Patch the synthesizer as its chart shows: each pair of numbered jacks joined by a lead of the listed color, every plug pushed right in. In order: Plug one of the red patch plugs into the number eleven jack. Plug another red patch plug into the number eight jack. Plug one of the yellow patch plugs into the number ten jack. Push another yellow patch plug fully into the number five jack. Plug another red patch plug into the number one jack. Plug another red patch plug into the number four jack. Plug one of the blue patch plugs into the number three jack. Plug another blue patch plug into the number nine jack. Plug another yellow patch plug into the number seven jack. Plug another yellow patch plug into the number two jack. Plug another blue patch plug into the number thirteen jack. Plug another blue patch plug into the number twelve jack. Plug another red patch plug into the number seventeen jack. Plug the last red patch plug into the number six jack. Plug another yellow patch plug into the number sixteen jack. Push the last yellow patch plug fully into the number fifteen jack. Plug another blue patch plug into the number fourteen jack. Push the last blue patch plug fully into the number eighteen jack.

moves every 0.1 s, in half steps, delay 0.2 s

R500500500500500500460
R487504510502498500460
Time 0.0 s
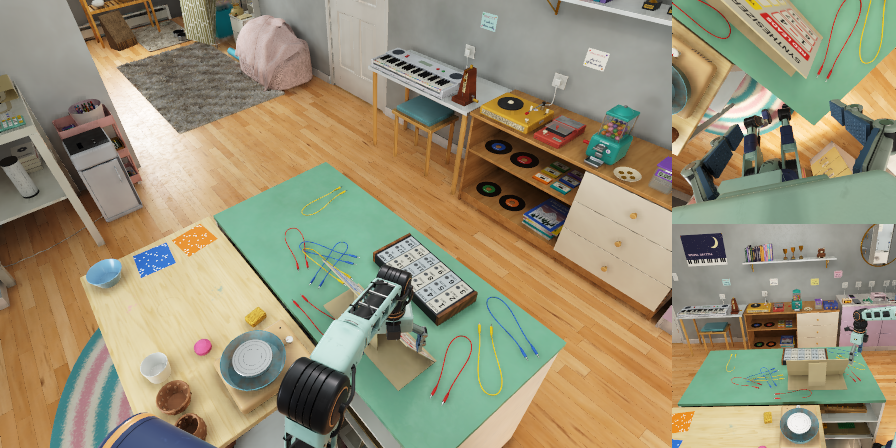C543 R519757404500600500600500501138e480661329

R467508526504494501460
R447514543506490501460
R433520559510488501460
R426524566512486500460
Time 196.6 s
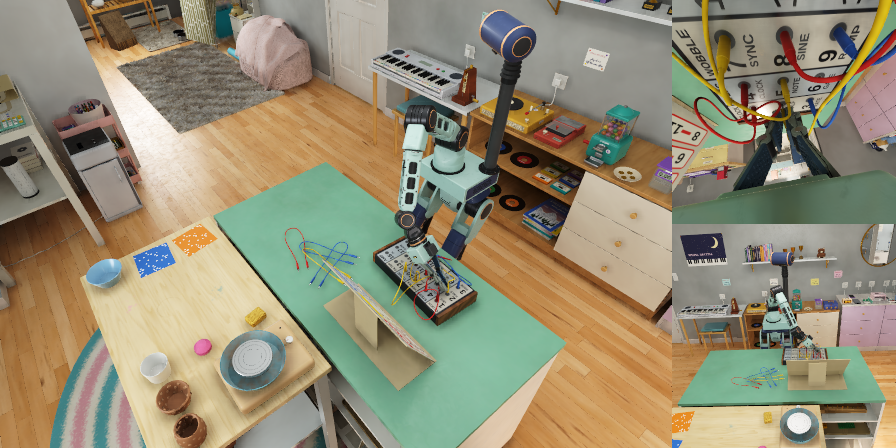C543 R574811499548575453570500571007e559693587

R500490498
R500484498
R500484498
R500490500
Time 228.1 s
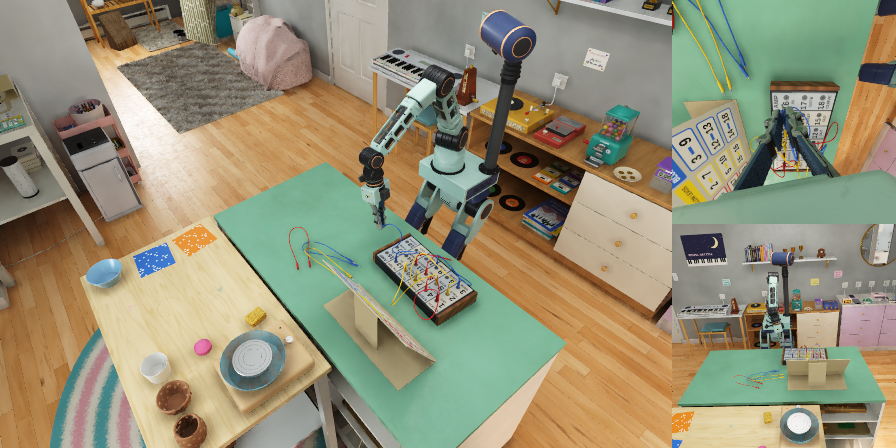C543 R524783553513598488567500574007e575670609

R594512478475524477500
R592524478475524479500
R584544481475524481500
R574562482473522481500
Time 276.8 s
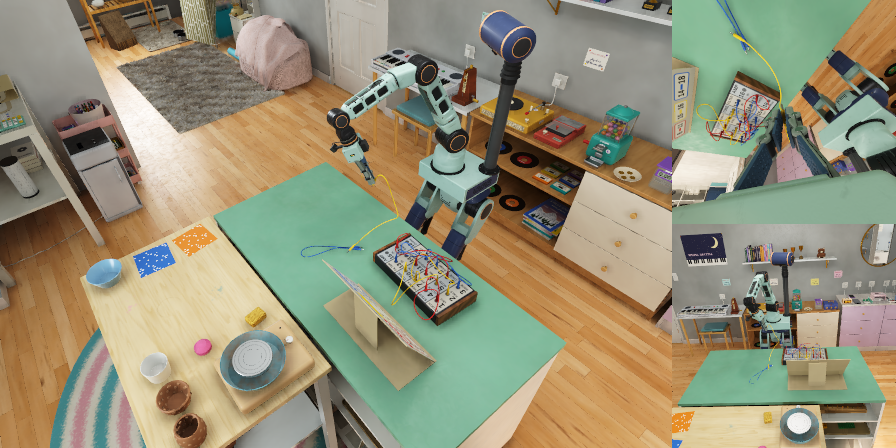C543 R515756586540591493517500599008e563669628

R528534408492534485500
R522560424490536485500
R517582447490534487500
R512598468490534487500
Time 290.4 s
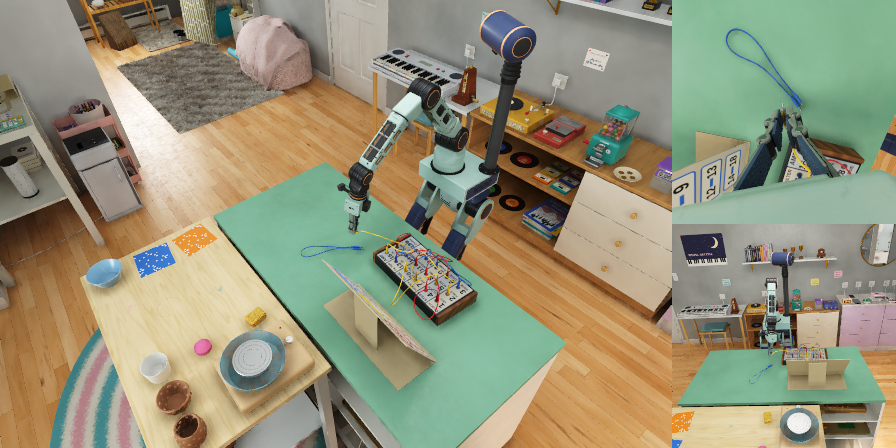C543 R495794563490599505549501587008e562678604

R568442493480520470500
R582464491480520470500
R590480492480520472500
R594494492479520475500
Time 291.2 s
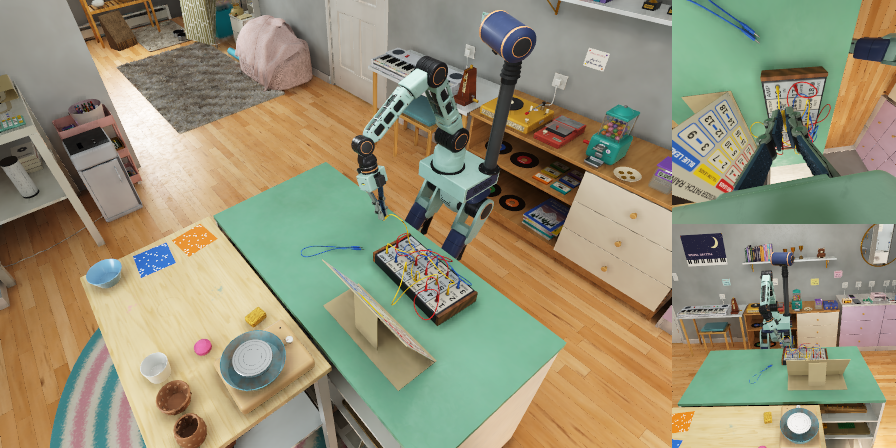C543 R526776559525593472573501569008e571667622

R588544493473520477500
R570566493473520479500
R550584496471520482500
R530590500474520483500
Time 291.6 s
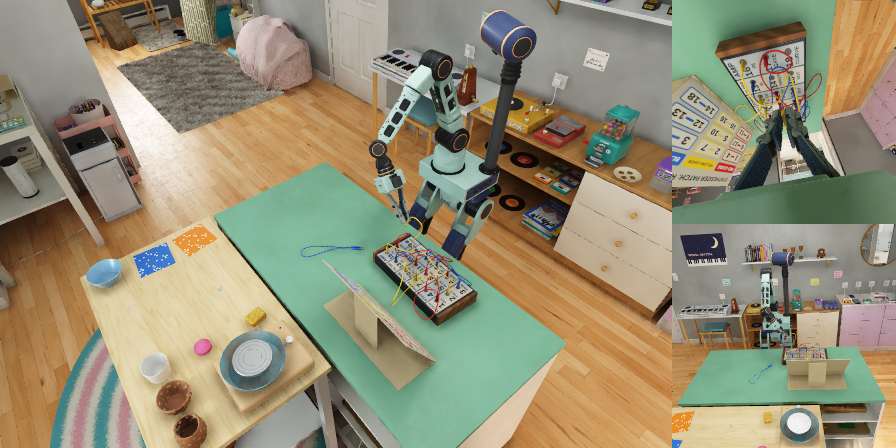C543 R546782556533581451582501557008e574664627

R518588502478518487500
R512574500485512492500
R508558501494506497500
R506536501
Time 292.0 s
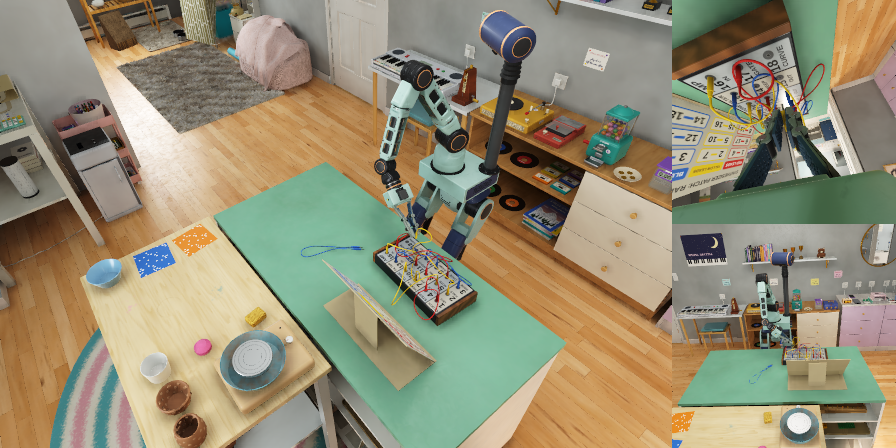C543 R554800556534565432589500545008e556673625

R504516501500500500500
hold
R500500500
hold
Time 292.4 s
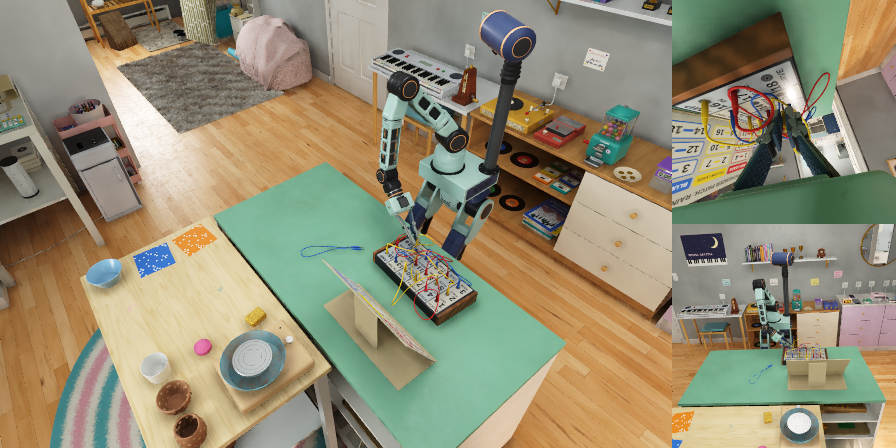C543 R556809556533562429591500542008e547680623

R498504500
R499510504496500499500
R499514504
R498514502
R500510500
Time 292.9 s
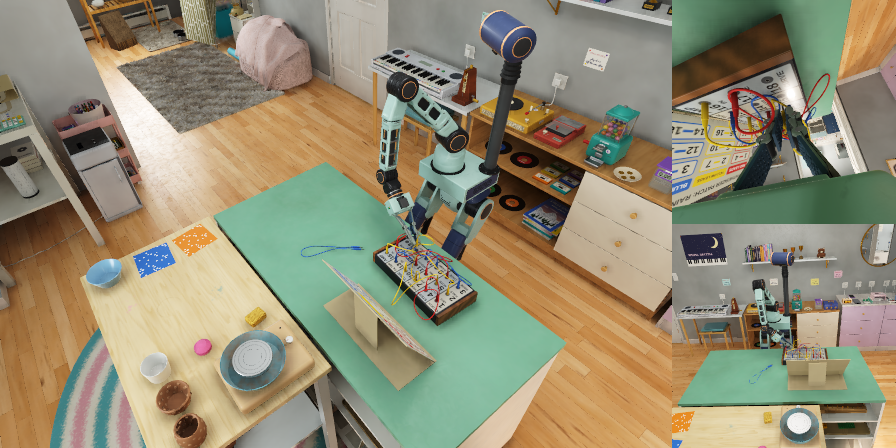C543 R555810556534561428590500543008e544683624

R500508500
R500508500
R500510500
R500508500
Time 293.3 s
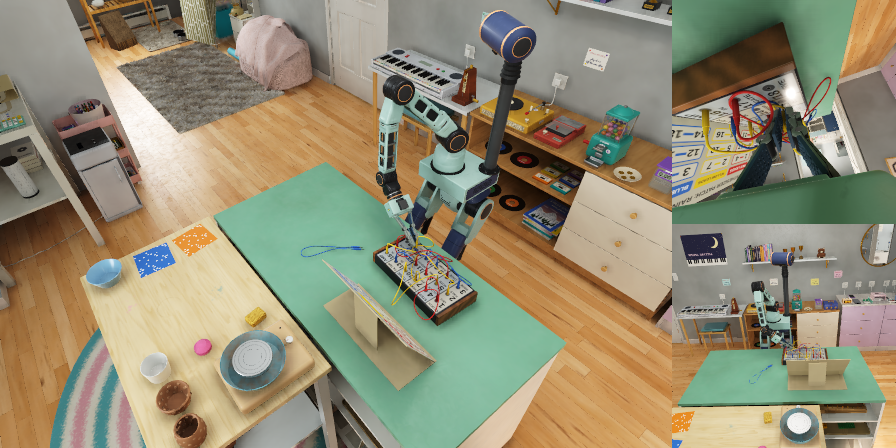C543 R555812556534561428591500542008e543684623

hold
hold
R498502498502500502500
R500500498515500506500
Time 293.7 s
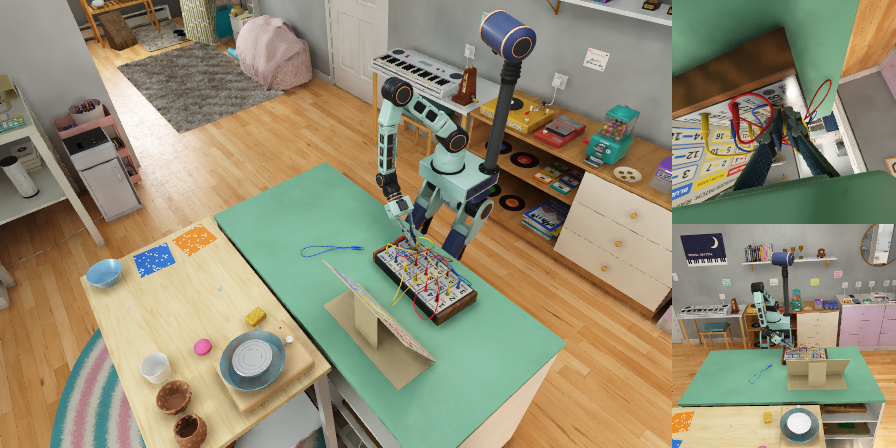C543 R556813556534560428590500543008e542685623

R500500498528500514500
R502500500535500518500
R500498502537500517500
R500500502537500517500
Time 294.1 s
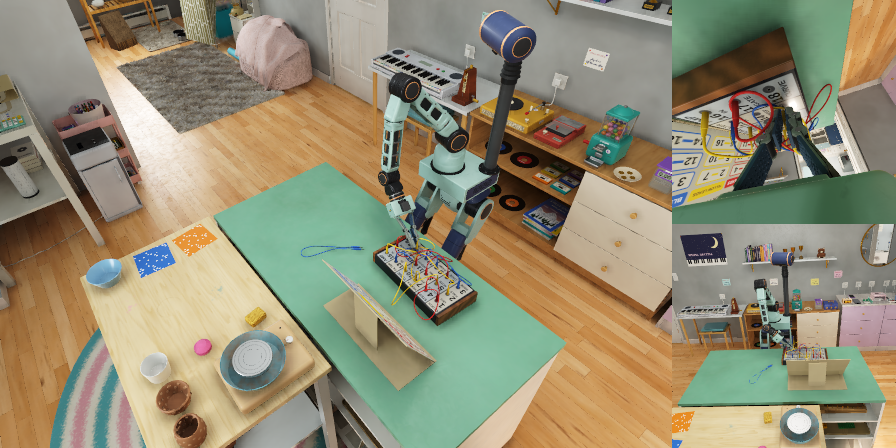C543 R556813556530572437590500543008e548680620

R500500500535500518500
R500502500522502513500
R500506500
R498508500
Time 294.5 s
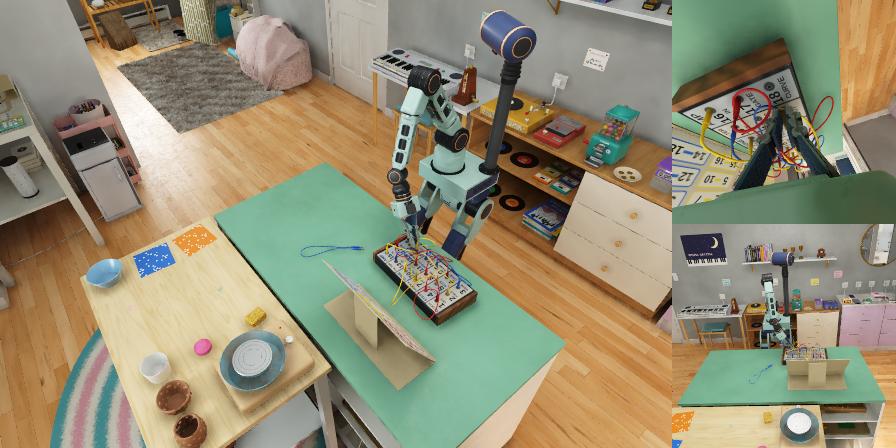C543 R556812556521588457590499543008e564672615

hold
hold
R500512500
R500520500
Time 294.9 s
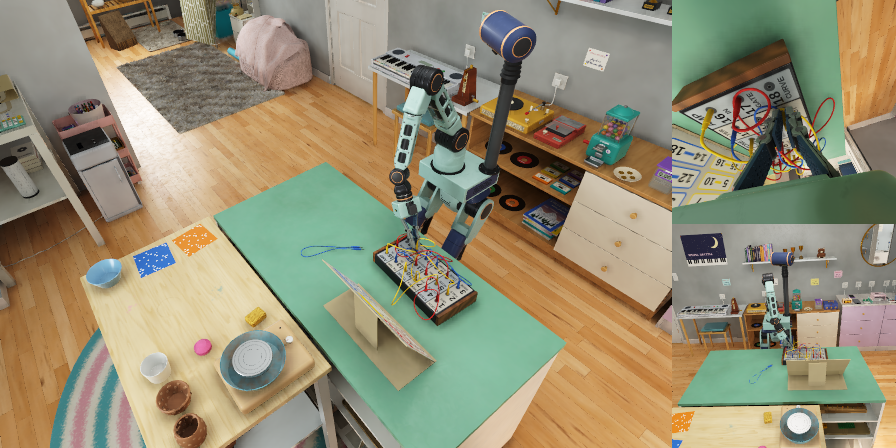C543 R556813556520588458591500542007e566671614

R500522500
R500520500
hold
hold
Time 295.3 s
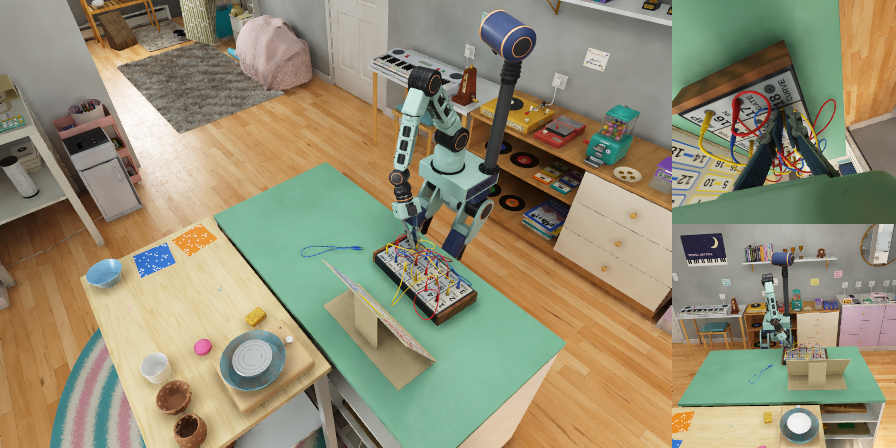C543 R556814556520588457591500542007e564672614

hold
R500510500
R500504500
R500500500
R500498500
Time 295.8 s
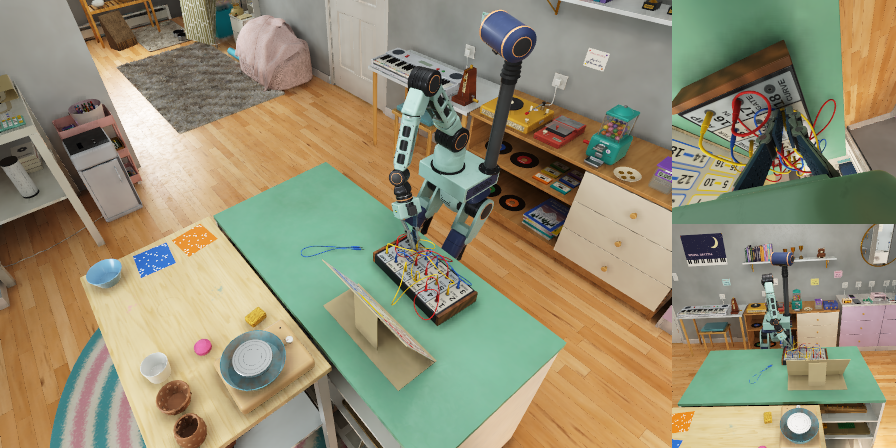C543 R556814556520588457591500542007e564672614

R500496500
hold
R500494500
hold
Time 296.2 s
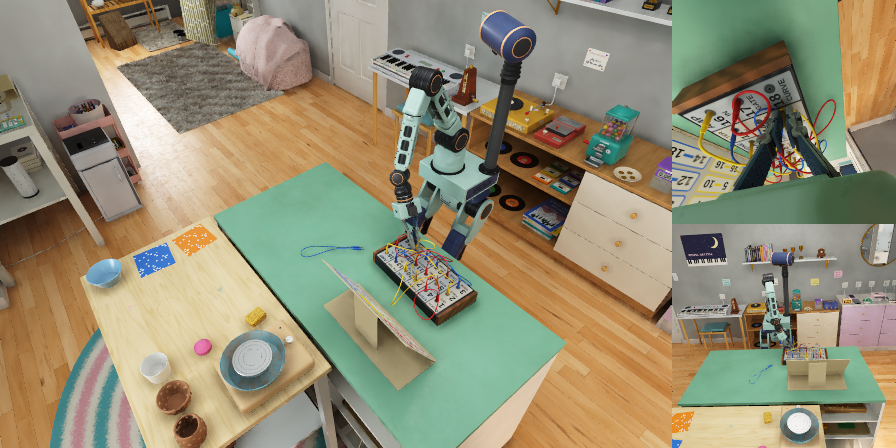C543 R556814556519589458591500542008e565672614

hold
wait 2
R500490500
R500486500
R500482500
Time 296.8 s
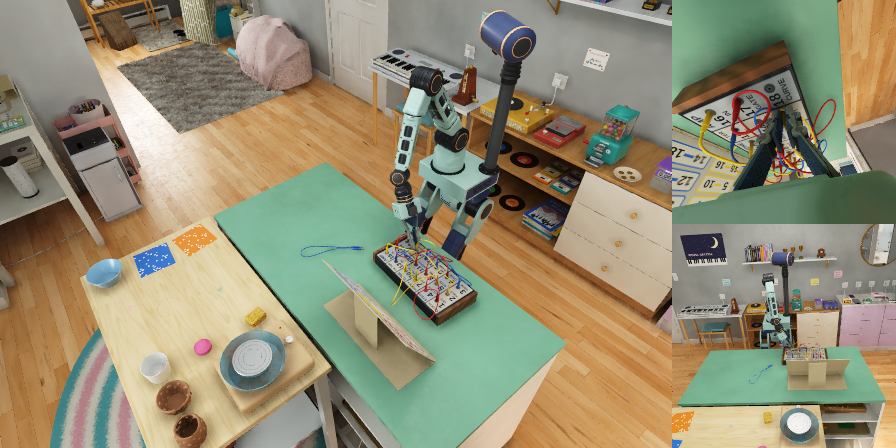C543 R556814556519589458591500542008e566671614

R500482500
R500488500
R500496500
hold
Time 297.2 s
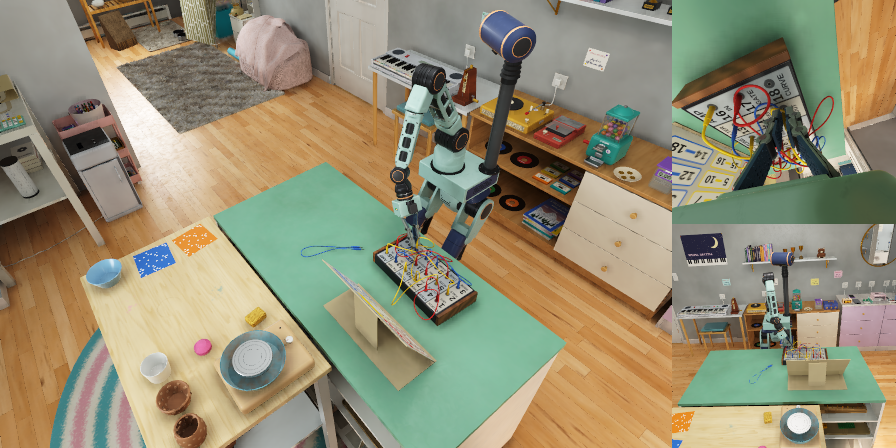C543 R556810555519589458591500542008e569670615

hold
R498504500
R498508500
R500510500
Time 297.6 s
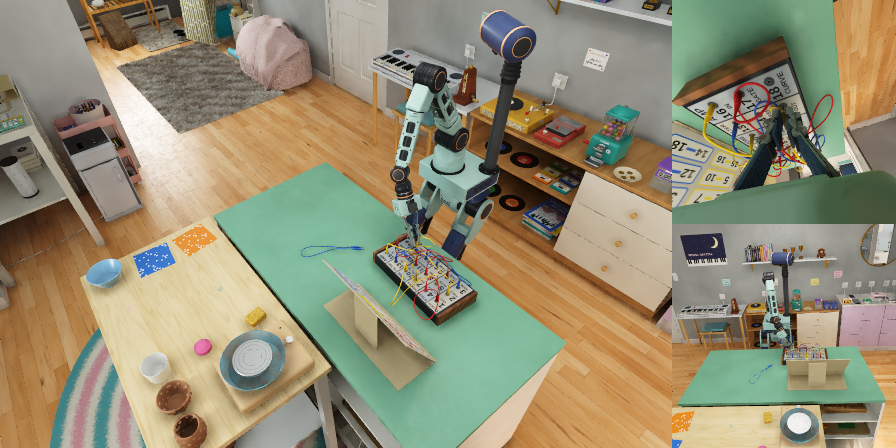C543 R556810555520589458591500542007e569670615

R500508500
R500506500
hold
hold
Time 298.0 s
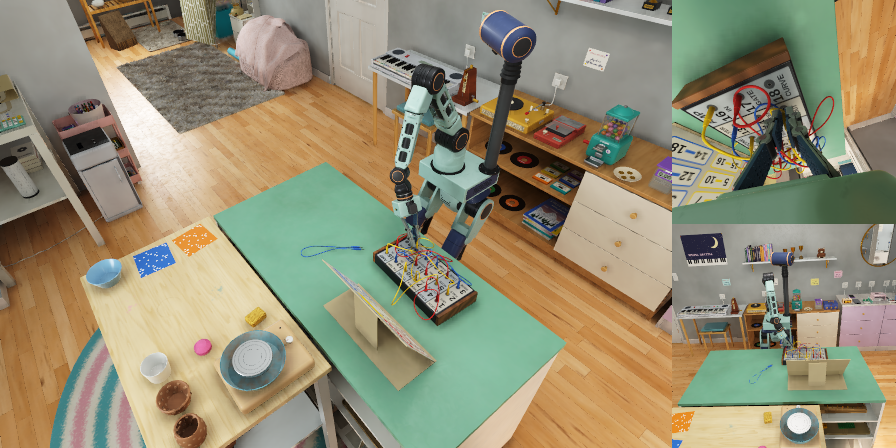C543 R556811555520589458591500542007e567671615

R500508500
R500510500
R500512500
R500510500
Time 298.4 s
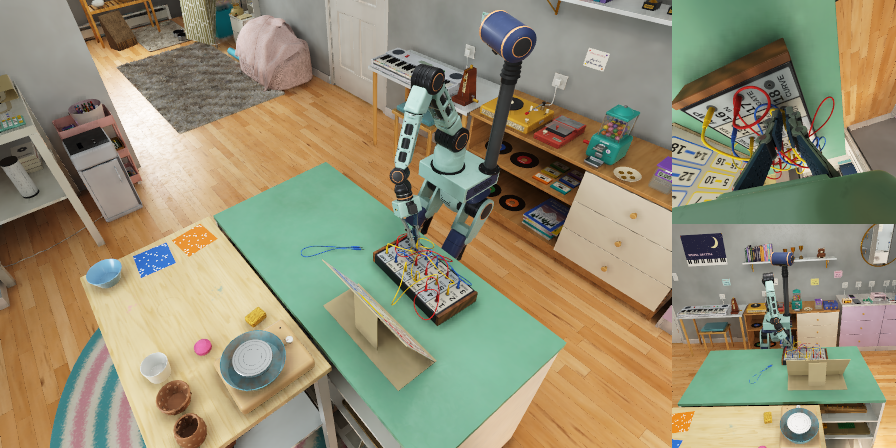C543 R556812555520588458591500542007e566671614

hold
hold
R500512500
R500518500
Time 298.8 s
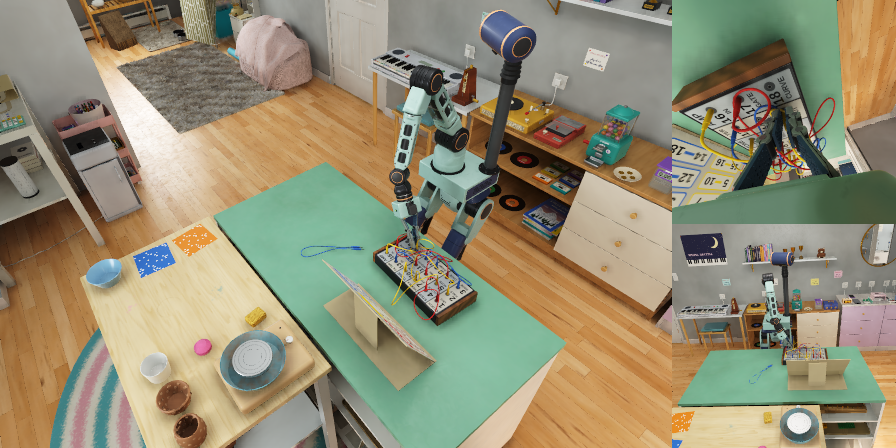C543 R556813556520588457591500542007e566671614

R500522498
R500520498
R500516500
hold
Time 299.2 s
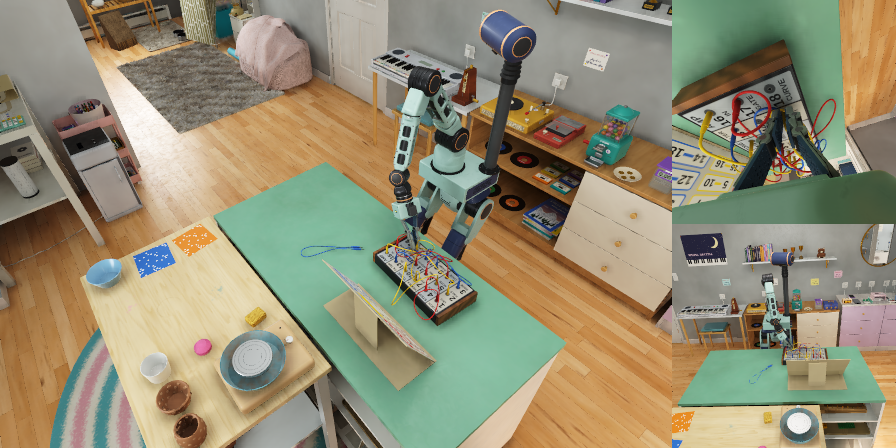C543 R556814556520588457591500542007e564672614

hold
R500510498
R500504500
R500500500
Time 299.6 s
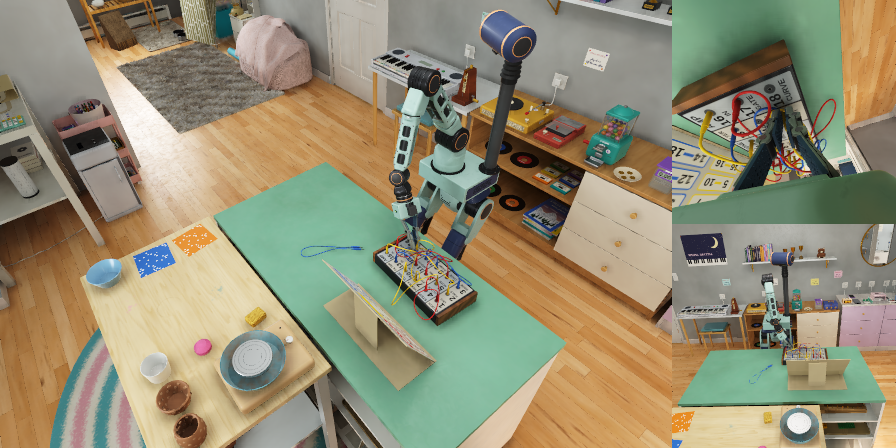C543 R556814556520588457591500542007e564672614

R500498500
R500496500
hold
R498496500
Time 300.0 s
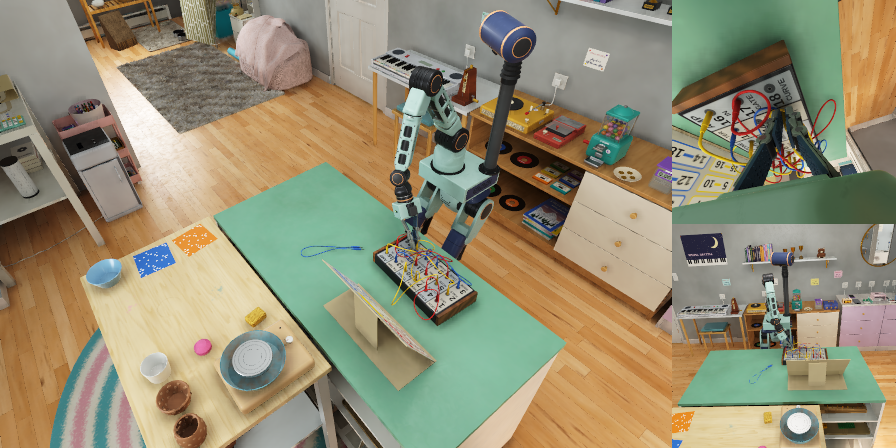C543 R556814555519589458591500542007e565672614

hold
hold
R500490500
R500484500
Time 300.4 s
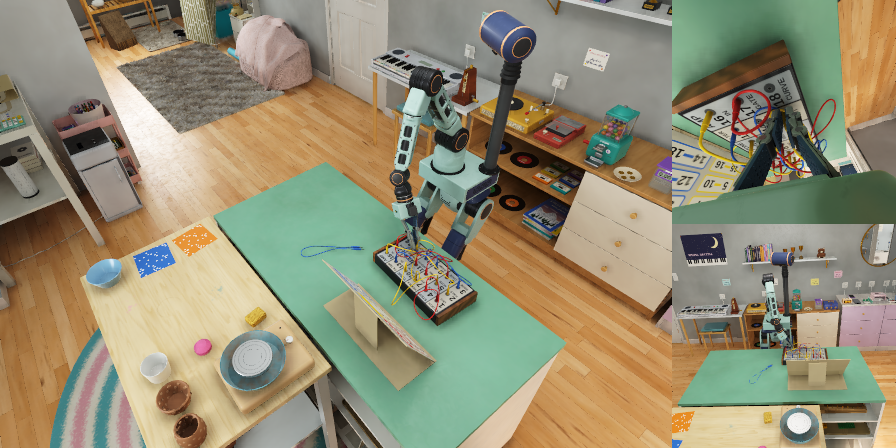C543 R556814555520589458591500542008e565672614

R500482500
R500484500
R500488500
R500494500
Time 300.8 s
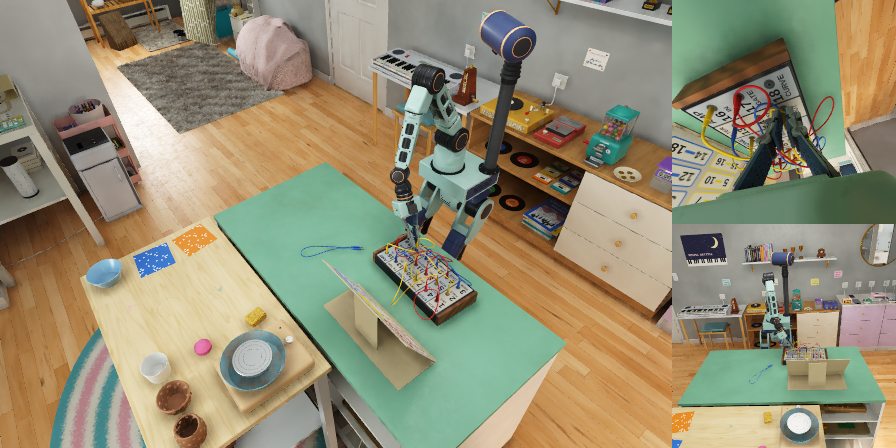C543 R556811555520589458591500542008e567671614

R500500500
hold
R500504500
R500506500
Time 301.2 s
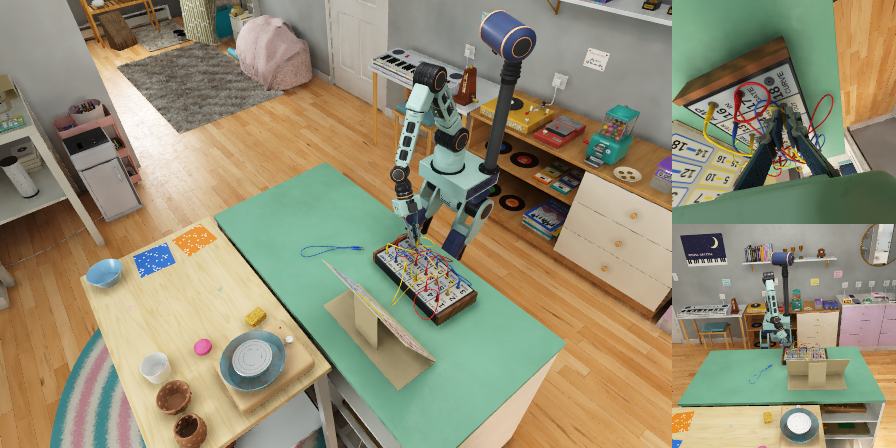C543 R556810555520589458591500542008e569670615

R500510500
R500510500
R500506500
hold
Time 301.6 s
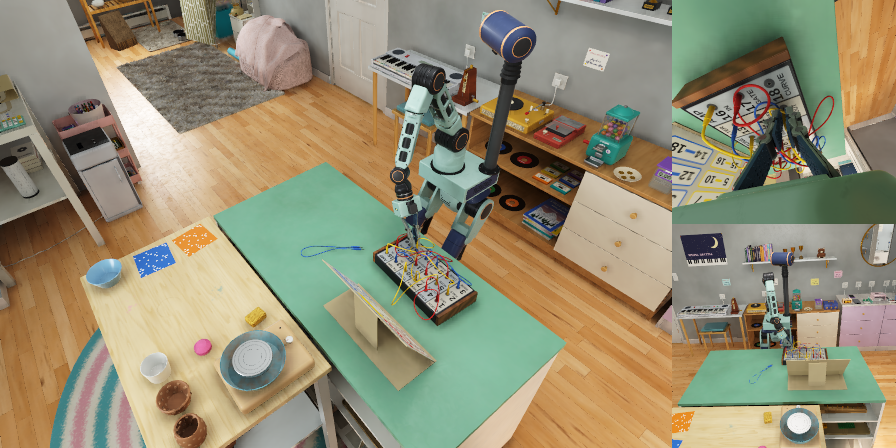C543 R556811555520589458591500542008e567671615

hold
R500506500
R500510500
R500512500
R500510500
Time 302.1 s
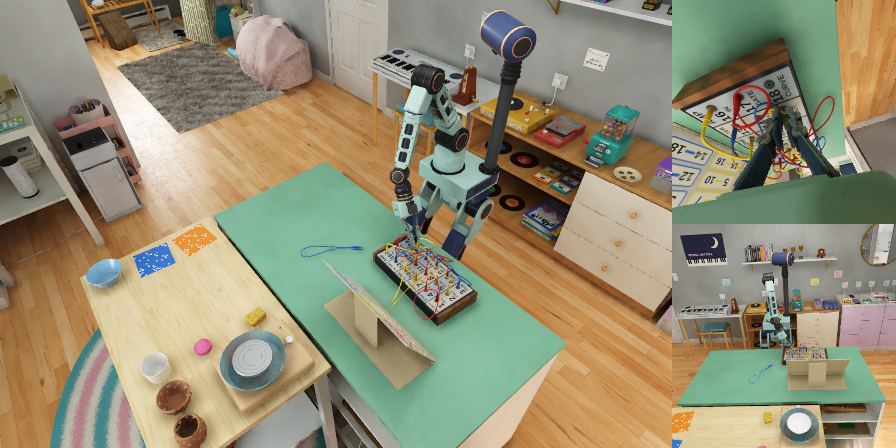C543 R556812555520588458591500542007e567671614

R500508500
hold
hold
R500514500
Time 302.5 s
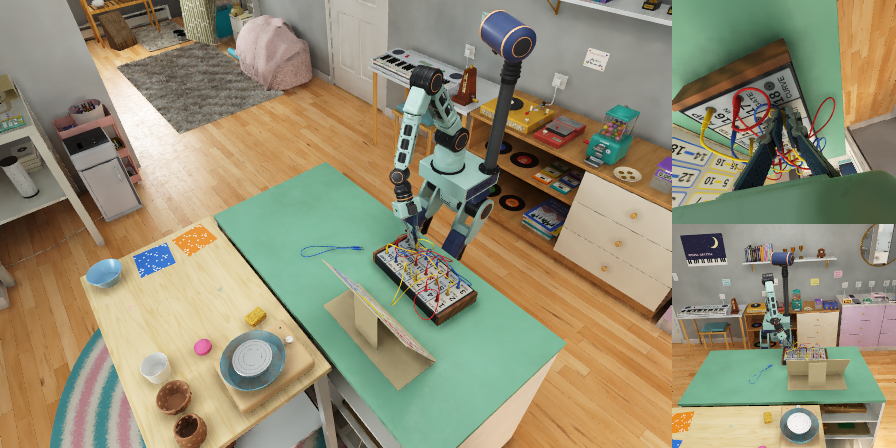C543 R556813555520588457591500542007e566671614

R500518500
R500522500
R500522498
R500516498
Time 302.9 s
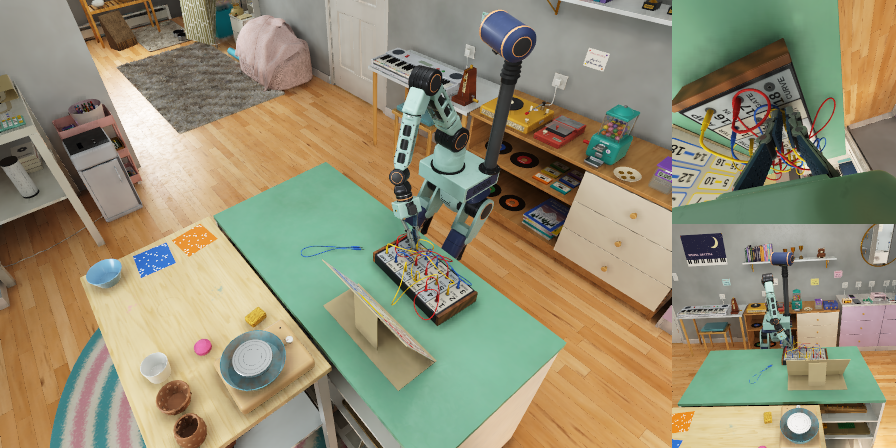C543 R556814555520588457591500542008e565672614

hold
hold
R500510500
R500504500
R500500500
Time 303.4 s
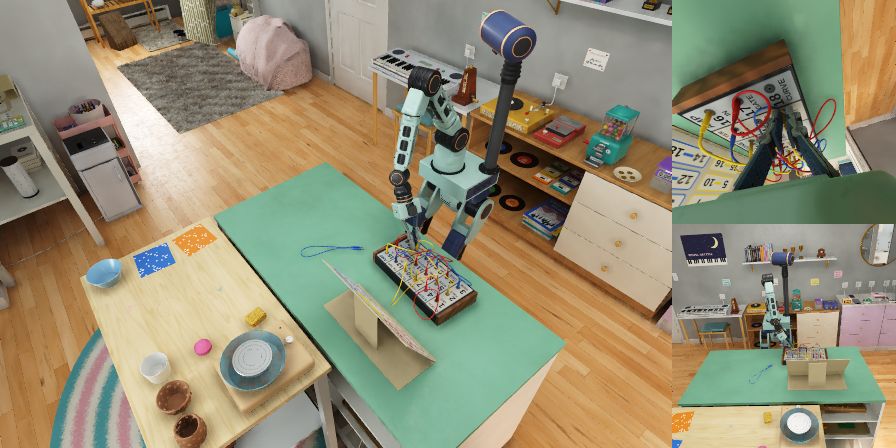C543 R556814555520588457591500542007e564672614

R500498500
R500496500
R498494500
hold
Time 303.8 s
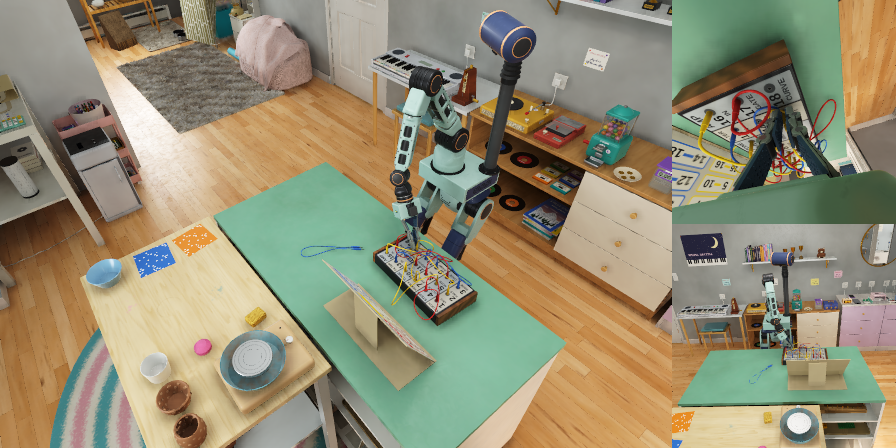C543 R556814555519589458591500542008e565672614

hold
hold
R500498500498500500510
R500500500498500500507
R498502500500500500500
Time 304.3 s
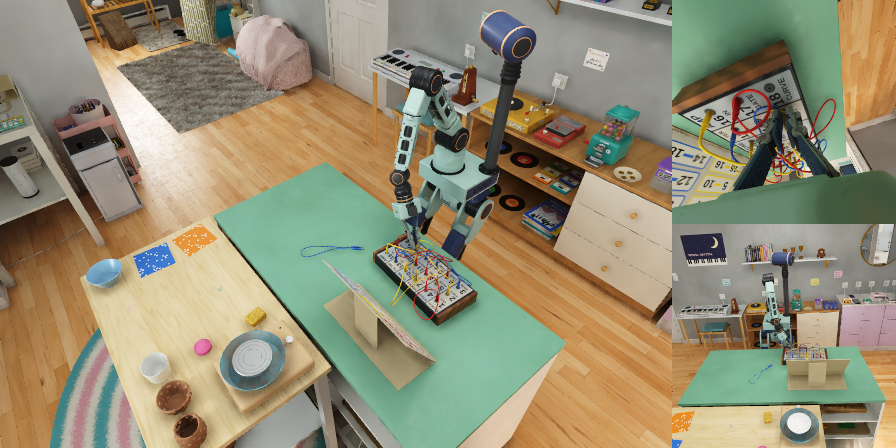C543 R556814555520589458591500542008e565672614

R500500500
R500492500
R500486500
R502490500
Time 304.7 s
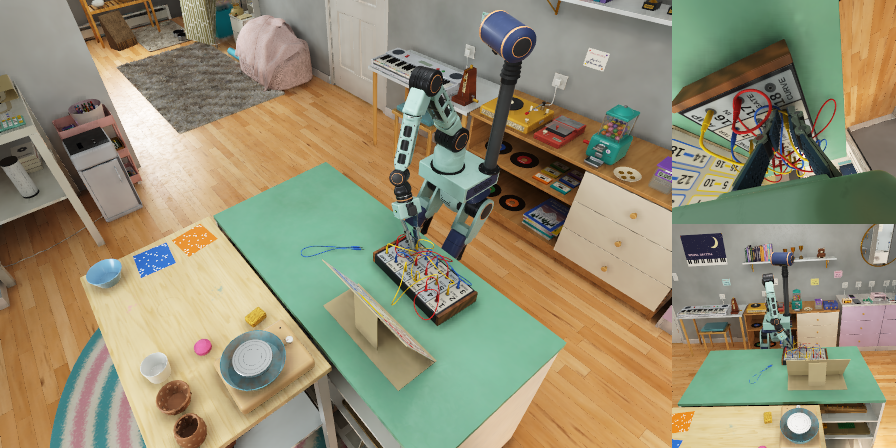C543 R556813555520589458591500542015e566671614

R502496500
hold
hold
R500500500500500500485
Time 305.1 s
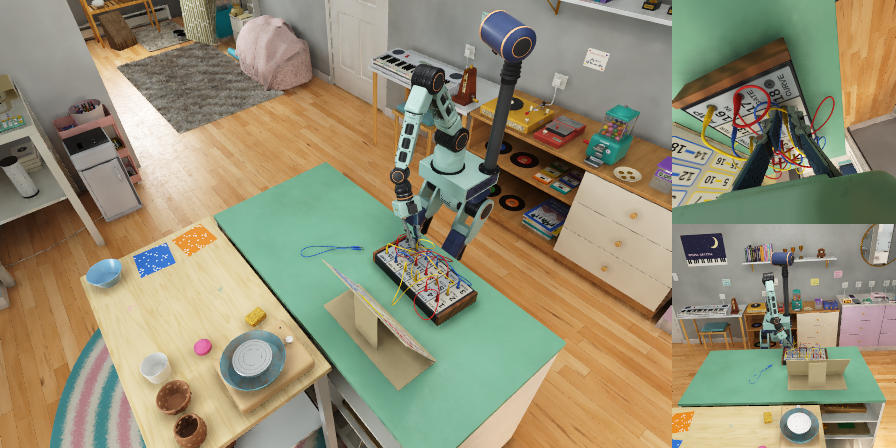C543 R556811555519589458591500542015e567671615

hold
hold
hold
hold
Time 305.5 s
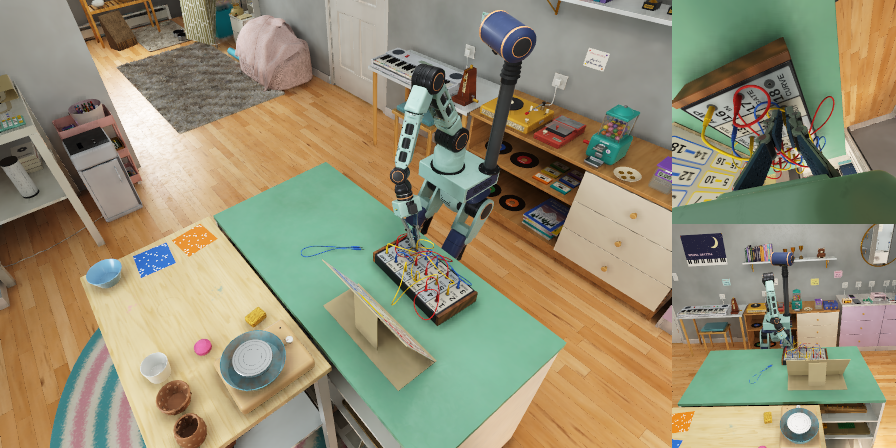C543 R556811555520589458591500542008e567671615

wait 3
R500502500
R500508500
R500516500
R500522500
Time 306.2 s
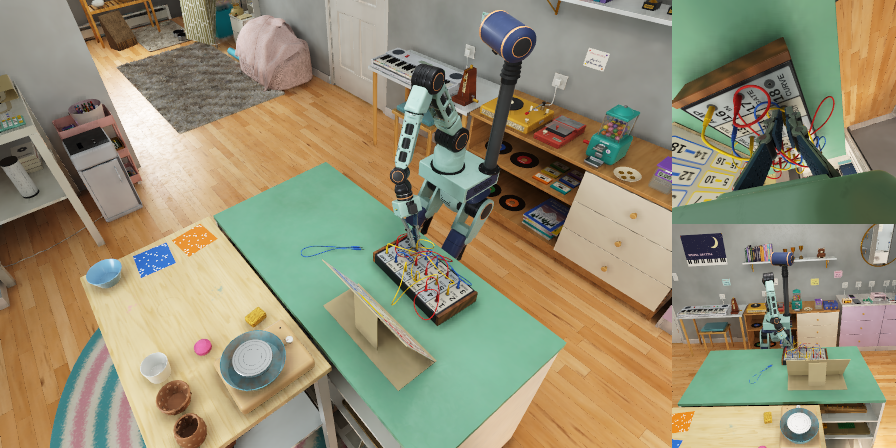C543 R556811555520588458591500542008e567671615

R500524500
R502526498
R501524496
R499520496
